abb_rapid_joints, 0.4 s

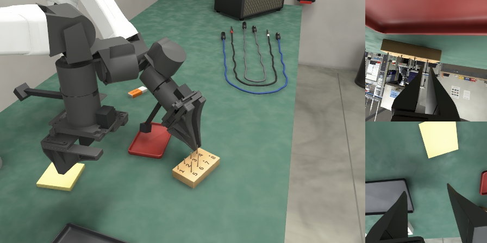R joints 52 32 65 84 92 46, 270 13 114, 2 -3 -100, -10 99 -3, 75. L joints 10 -1 142 -18 83 -4, 444 215 42, 79 -26 -55, 31 95 0, 13. Camera 632 -357 523, -29 77 -57, 93 36 1
T_ROB_R: MoveAbsJ [52.3,31.7,65.3,83.6,92.1,46.3], vmax, fine, tool0;
T_ROB_R: g_MoveTo 75.0;
T_ROB_L: MoveAbsJ [9.9,-0.9,142.5,-17.7,82.8,-4.5], vmax, fine, tool0;
T_ROB_L: g_MoveTo 12.9;

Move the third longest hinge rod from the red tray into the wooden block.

T_ROB_L: MoveAbsJ [10.0,-1.5,136.0,-5.6,83.3,-4.5], vmax, fine, tool0;
